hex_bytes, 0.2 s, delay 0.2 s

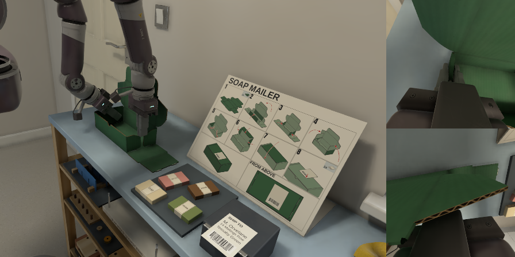R -123 415 799, 1 100 1, 69 0 -72, 0. L -255 446 975, 50 72 49, 68 3 -73, 14. Base. Camera 479, 5 43 90, 99 -11 0

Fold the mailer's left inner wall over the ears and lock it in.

800800800800800800FFC8008008007F97FD7F9FFF800800800
